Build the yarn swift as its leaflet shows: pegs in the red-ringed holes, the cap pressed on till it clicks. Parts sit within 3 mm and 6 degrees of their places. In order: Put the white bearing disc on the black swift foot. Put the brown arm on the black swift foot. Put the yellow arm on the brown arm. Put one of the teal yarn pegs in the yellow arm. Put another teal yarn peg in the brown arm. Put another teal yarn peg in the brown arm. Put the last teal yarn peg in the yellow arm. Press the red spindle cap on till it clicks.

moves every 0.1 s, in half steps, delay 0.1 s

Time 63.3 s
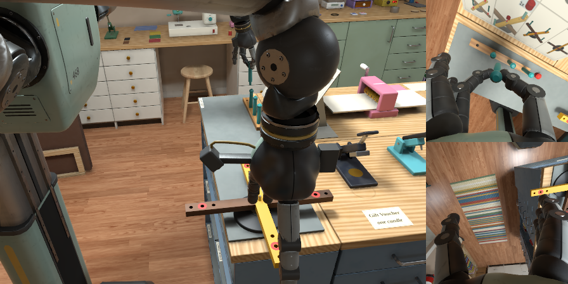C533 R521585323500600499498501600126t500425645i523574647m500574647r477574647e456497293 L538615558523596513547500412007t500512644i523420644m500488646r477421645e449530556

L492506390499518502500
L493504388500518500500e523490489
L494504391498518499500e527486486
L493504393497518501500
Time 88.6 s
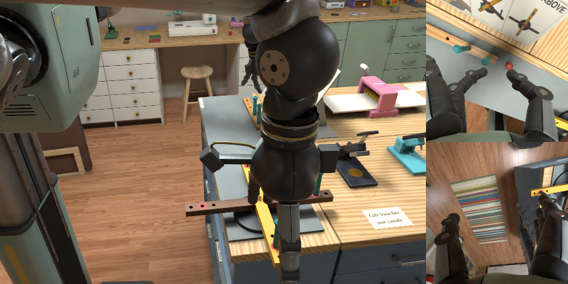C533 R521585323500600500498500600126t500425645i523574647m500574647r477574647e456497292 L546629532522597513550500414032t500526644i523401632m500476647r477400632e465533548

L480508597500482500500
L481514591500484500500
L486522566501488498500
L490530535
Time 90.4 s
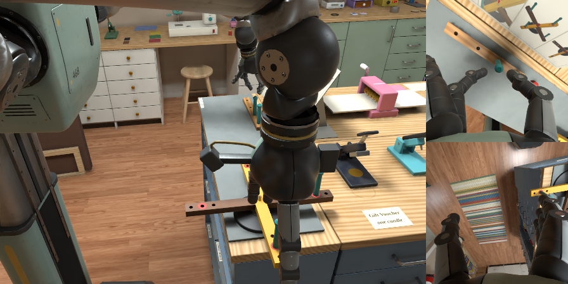C533 R521585323500600499498501600126t500425645i523574647m500574647r477574647e456497293 L543637552521597516561500420032t500526644i523401632m500476647r477400632e460538552

L504534497
L501538498
L498534499
L496526500
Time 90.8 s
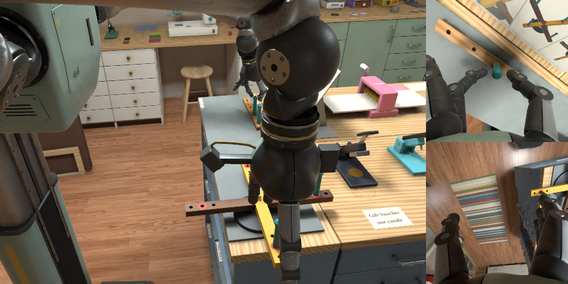C533 R521585323500600499498501600126t500425645i523574647m500574647r477574647e456497293 L544645552520597516561500421032t500526644i523401632m500476647r477400632e462541550

L496514500
hold
hold
Lt500499500m500502500r500497497
Lt500496500m500505500
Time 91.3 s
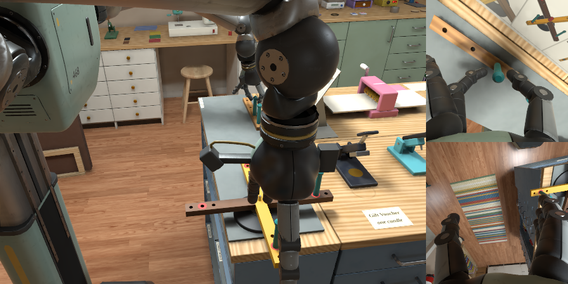C533 R521585323500600499498501600126t500425645i523574647m500574647r477574647e456497292 L543647552520597516561500421031t500525644i523401632m500476647r477400632e463542550

hold
Lm500505500
Lt500496501m500505500r500497497
Lt500496501m500505500
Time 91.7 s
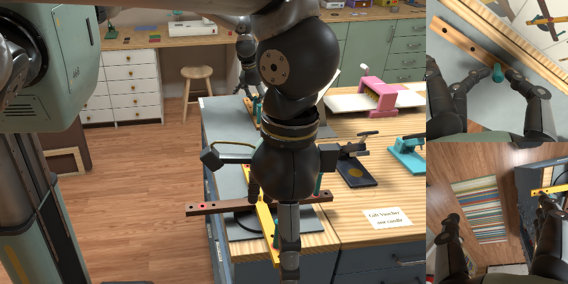C533 R521585323500600499498501600126t500425645i523574647m500574647r477574647e456497292 L543647552520597516561500421022t500522645i523401632m500482647r477401632e463542550

Lt500496500m500505500
Lt500495500m500505500
Lt500494500m500505500
Lm500504500
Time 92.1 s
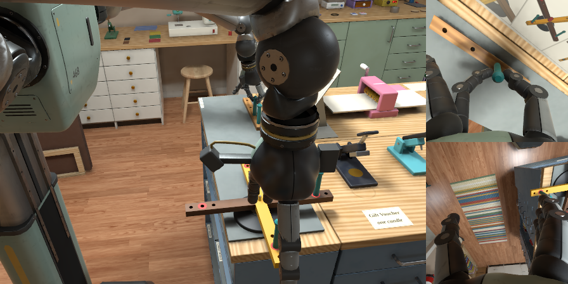C533 R521585323500600499498501600126t500425645i523574647m500574647r477574647e456497293 L543647552520597516561500421012t500517645i523401632m500487647r477401632e463542550

Lt500499499m500502499
Lt500488494i500498498m500520490r500498498
L498498499t500478488i500501501m500535478r500501501
Lt500472484i500505504m500541471r500504503
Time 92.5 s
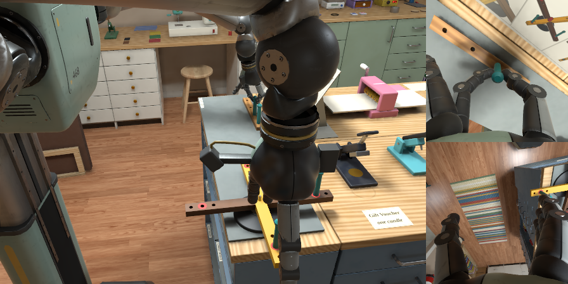C533 R521585323500600499498501600126t500425645i523574647m500574647r477574647e456497293 L543647552520597516561500421008t500515644i523402633m500489646r477402633e463542550

Lt500471482i500506505m500542468r500506504
Lt500470483i500506505m500543468r500506505
Lt500471483i500505504r500507504
Li500504503m500543467r500507504
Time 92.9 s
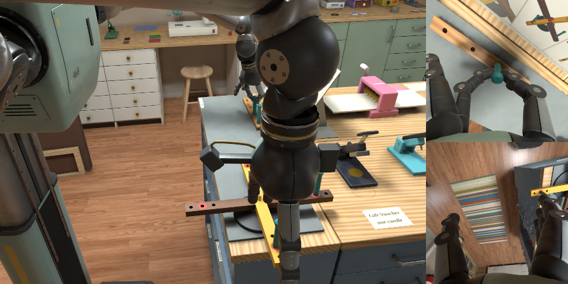C533 R521585323500600499498501600126t500425645i523574647m500574647r477574647e456497293 L543647552520597516561500421007t500514643i523408638m500490646r477409638e463542550

Lr500507504
L499494497i500502501r500507504
L499478497r500507504
L497458496
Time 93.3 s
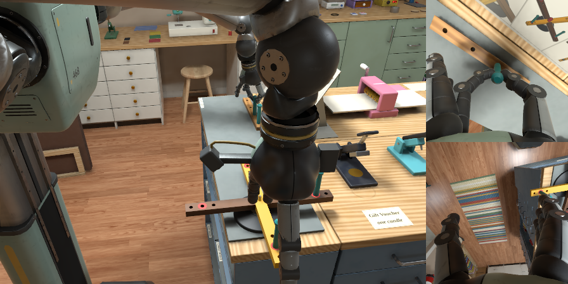C533 R521585324500600499498501600126t500425645i523574647m500574647r477574647e456497293 L544646552520597516561500421007t500514643i523412640m500490646r477417643e462541550

L494430493500502500500i500503501r500504502e491470505
L492412485500504500500i500504502e486460507
L483408465500508500500i500505503
L474416443499512502500i500506503r500502500
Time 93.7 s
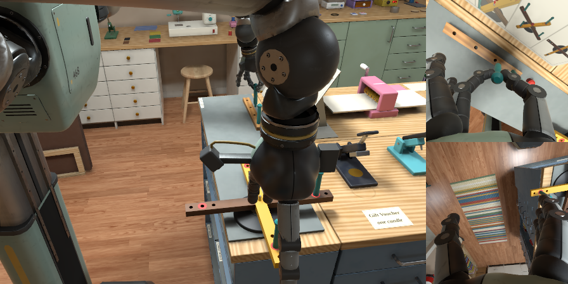C533 R521585323500600499498501600126t500425645i523574647m500574647r477574647e456498293 L542629548521596515558500419007t500514643i523415642m500490646r477421645e458534553

L469440421499518502500
L463466405500524500500
L461486400500526500500i500503501
L458498398499526502500
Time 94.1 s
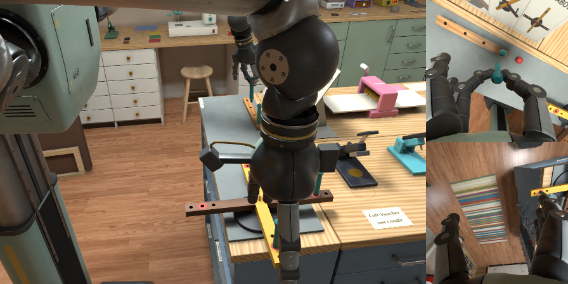C533 R521585323500600499498501600126t500425645i523574647m500574647r477574647e456498293 L535620529524596512544500410007t500514643i523420644m500490646r477423645e454531554

L459504399499524502500
L459506396499524502500e527494486
L459504399500526500500e531488481
L459504399500526500500
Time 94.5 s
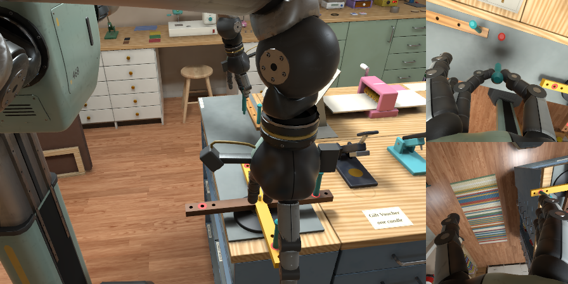C533 R521585323500600499498501600126t500425645i523574647m500574647r477574647e456497293 L527621506525597507526500404007t500514643i523422645m500490646r477423645e459530552

L459504399500526500500
L461504400497526501500
L459506399497526501500
L460504401500524500500e558490452
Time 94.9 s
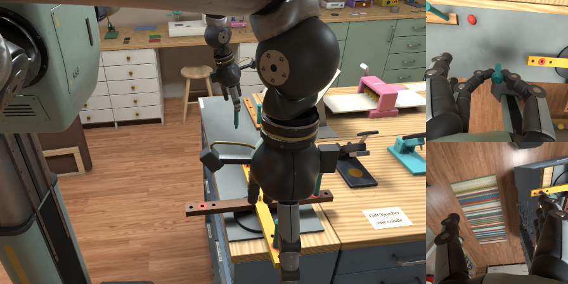C533 R521585323500600499498501600126t500425645i523574647m500574647r477574647e456497293 L518622483526597502507500400007t500514643i523422645m500490646r477423645e469529545

L459504401500524500500e563486441
L460504402500524500500
L461504400500526500500
L460504401500526500500
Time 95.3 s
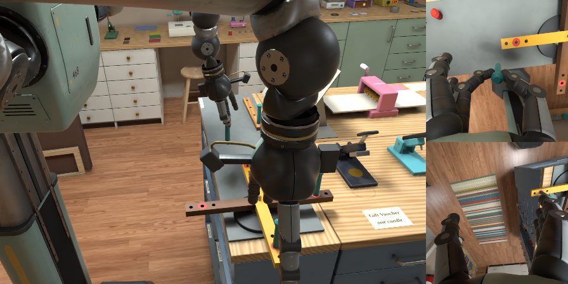C533 R521585323500600499498501600126t500425645i523574647m500574647r477574647e456497293 L510624461526597497488500401007t500514643i523422645m500490646r477423645e483527531

L461504400500526500500
L461504400500526500500e555500407
L461504400500526500500e548494403
L460504402498524499500e540498402
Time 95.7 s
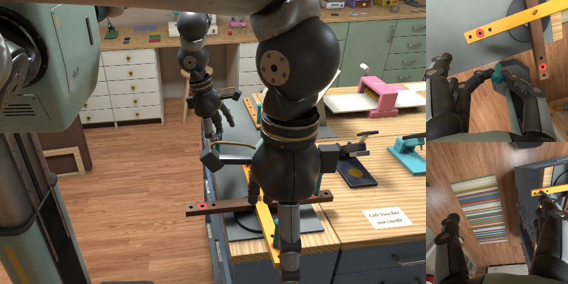C533 R521585323500600499498501600126t500425645i523574647m500574647r477574647e456497293 L501625438525597492469501405007t500514643i523422645m500490646r477423645e496527510

L461504400498524499500e532480391
L462504402500526500500e524478394
L464506408500524500500e516498401
L468510418500520500500e512512419
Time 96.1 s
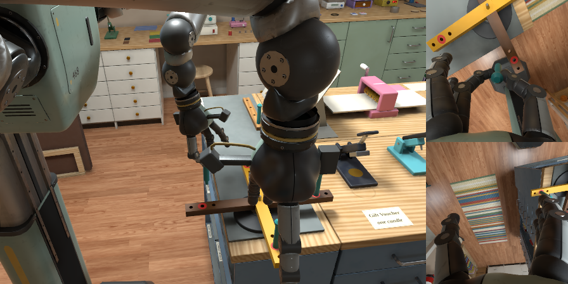C533 R521585323500600500498500600126t500425645i523574647m500574647r477574647e456497293 L493626416523597488452500413007t500514643i523422645m500490646r477423645e502524486

L478522448499514502500e507520448
L490530480
L495520497498502499500
L496506503
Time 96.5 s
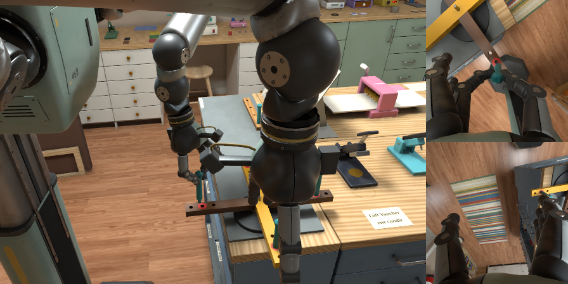C533 R521585323500600500498500600126t500425645i523574647m500574647r477574647e456497293 L490631408521597486446500416007t500514643i523422645m500490646r477423645e503528478

hold
hold
hold
hold
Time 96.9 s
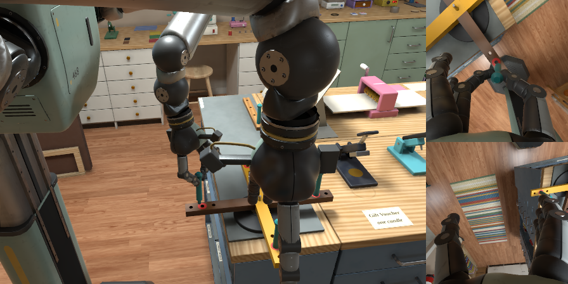C533 R521585323500600500498500600126t500425645i523574647m500574647r477574647e456497293 L490631408522597486446500416007t500514643i523422645m500490646r477423645e503528478

L500500504
L499500506
hold
hold
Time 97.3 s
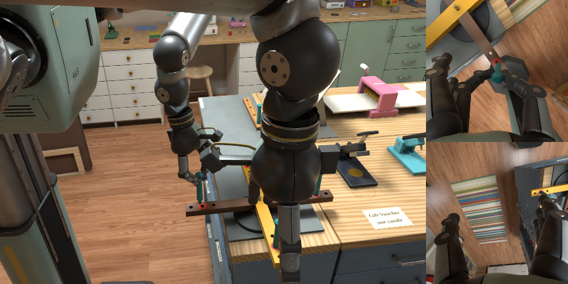C533 R521585323500600500498500600126t500425645i523574647m500574647r477574647e456497293 L490632408522597486446500416007t500514643i523422645m500490646r477423645e503528478

hold
hold
L503500499504500500500
L505502498510500498500
L504504495510500498500
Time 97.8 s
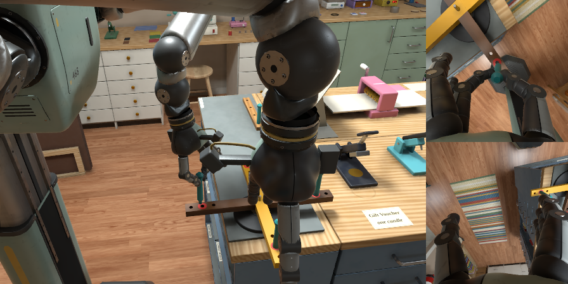C533 R521585323500600500498500600126t500425645i523574647m500574647r477574647e456497293 L491632408522597489446503416007t500514643i523422645m500490646r477423645e503528475

L502506496
L499508502
L498510504
L498510504
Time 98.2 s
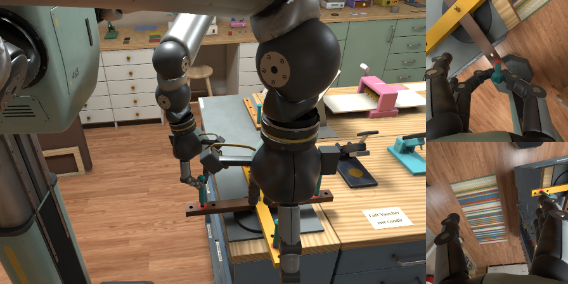C533 R521585323500600500498500600126t500425645i523574647m500574647r477574647e456497293 L492634407522597491446505416007t500514643i523422645m500490646r477423645e503529473

L497510501
L497510501
L497510501
L496510503
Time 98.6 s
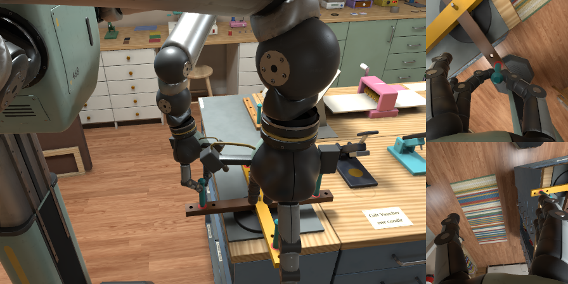C533 R521585323500600500498500600126t500425645i523574647m500574647r477574647e456497293 L492637407522597491446505416007t500514643i523422645m500490646r477423645e503531472

L496508503
hold
hold
hold
L499500502t500479490m500534479
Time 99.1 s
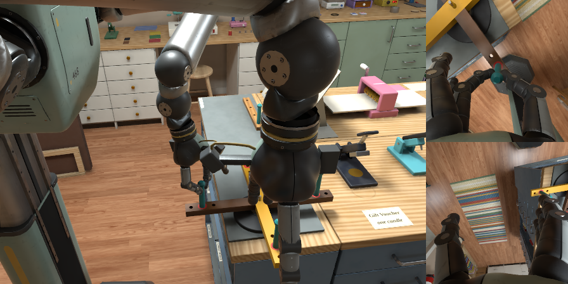C533 R521585323500600500498500600126t500425645i523574647m500574647r477574647e456497293 L492638407522597491446505416007t500514643i523422645m500490646r477423645e503532472

Lt500494498m500511496
Lt500501500m500500501
L496498503m500499500
Lt500500499
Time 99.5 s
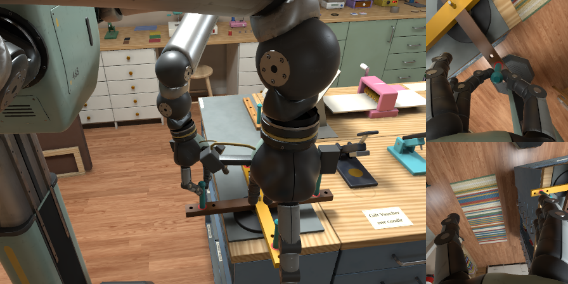C533 R521585323500600500498500600126t500425645i523574647m500574647r477574647e456497293 L492638407522597491446505416011t500516644i523422645m500487647r477423645e503532472

Lt500500499m500500499
Lt500503500i500497499m500497499r500497499
Lt500509500i500489494m500491499r500489495
Lt500511501i500484491m500489500r500483491
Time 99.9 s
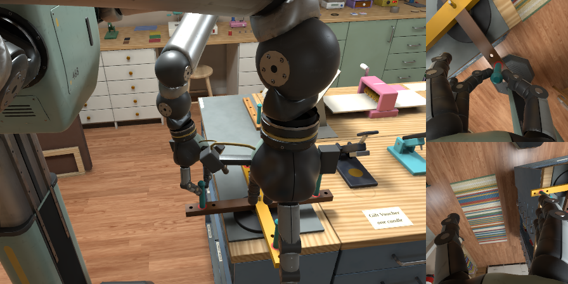C533 R521585323500600500498500600126t500425645i523574647m500574647r477574647e456497293 L492638407522597491446505416016t500518644i523419644m500485646r477419644e503532472

Lt500507501i500485491m500492501r500486492
Lt500503501i500486490m500497501r500487491
Lt500500501i500490492r500490492
L497494501
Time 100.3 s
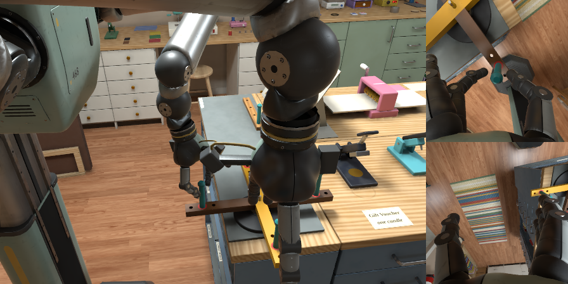C533 R521585323500600500498500600126t500425645i523574647m500574647r477574647e456497293 L492638407522597491446505416030t500525645i523402633m500477647r477403633e503532472

L497480501t500499500r500495496
L498460504i500498498
L503436512500498500500
L508424526500492500500t500501500m500499500e488432530
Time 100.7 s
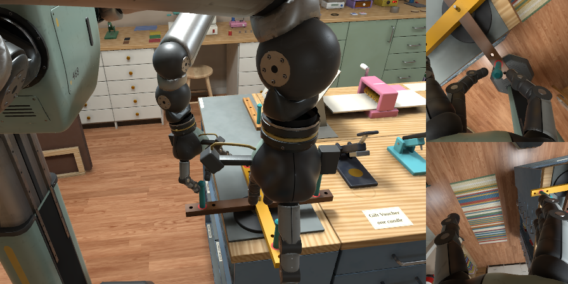C533 R521585323500600500498500600126t500425645i523574647m500574647r477574647e456497293 L492630408522597491446505416029t500524645i523398629m500478647r477397629e503526475

L520448556500484500500e489446557
L531476583498478499500e489476583
L536496597498474499500
L538502598500474500500
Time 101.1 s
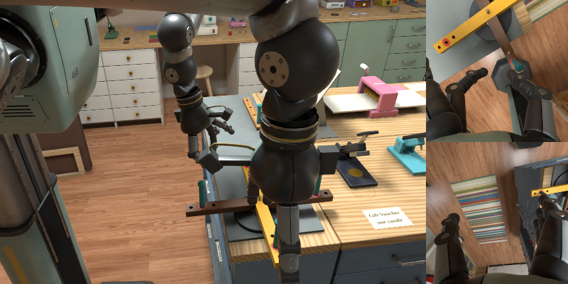C533 R521585323500600500498500600126t500425645i523574647m500574647r477574647e456497293 L499623424524597494460504409031t500525645i523398629m500477647r477397629e500518491

L536506597499474502500
L536506597498472499500
L534506596498472499500
L535504594500474500500
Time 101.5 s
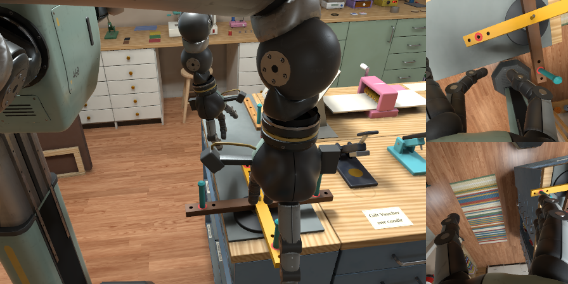C533 R521585323500600500498500600126t500425645i523574647m500574647r477574647e456497292 L508624445525597498479503402031t500525645i523398629m500477647r477397629e493521512

L536504597500474500500e459502578
L537506595498474499500
L539506596498474499500
L537504595500474500500
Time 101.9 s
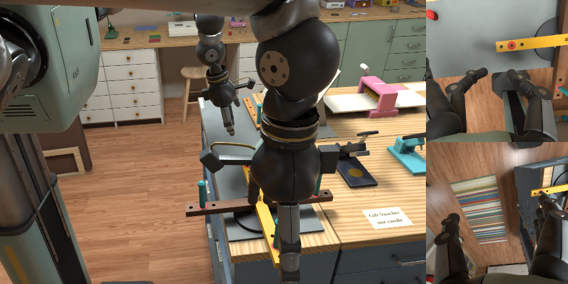C533 R521585323500600500498500600126t500425645i523574647m500574647r477574647e456497292 L516626467524597502499502400031t500525645i523398629m500477647r477397629e483522529

L538504598501472498500
L537506595499472497500
L537506595499474497500
L538504593500474500500e467506533
